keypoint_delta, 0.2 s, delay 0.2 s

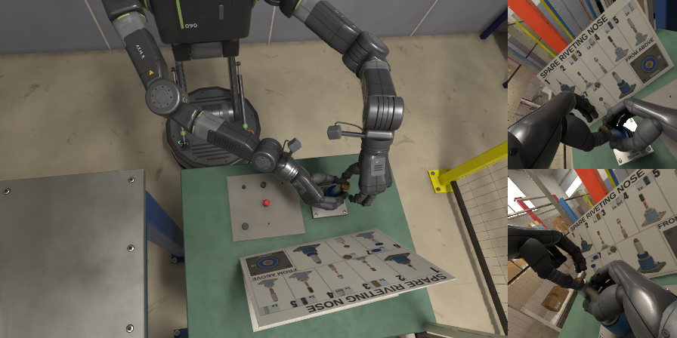R 293 779 241, 95 27 13, 13 0 -99, 20, tips 15 29 124, 21 63 125, 4 65 126, -12 65 122, -28 65 109. L 306 730 227, -1 100 0, -17 0 99, 31, tips 33 -20 125, 24 -66 125, 6 -66 125, -10 -40 66, -21 -39 59. Base. Camera 911, 7 93 35, 100 -7 0

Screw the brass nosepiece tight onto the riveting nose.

R498499499502500484498501515t501525491i499487495m500490496r501494499l501498500 L488503515501500493500500509t481492499i500501500m500501500r500500500l500500500 B500500501
